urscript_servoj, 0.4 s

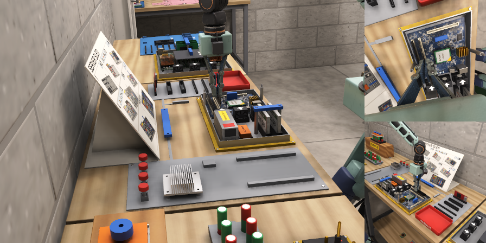R joints 26 34 -15 101 13 48 42, 427 -296 64, 0 3 -100, -100 0 0, 2. Torso joints 370. Base. Camera 643 953 511, -7 -91 -40, -99 10 -6
servoj([0.4511, 0.5928, -0.2641, 1.7633, 0.2291, 0.8335, 0.7407])
rq_move(251)
set_torso([0.370])
set_base([0.000, 0.000, 0.0000])

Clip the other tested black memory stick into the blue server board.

servoj([0.4550, 0.6016, -0.2602, 1.7671, 0.2343, 0.8229, 0.7362])
rq_move(255)
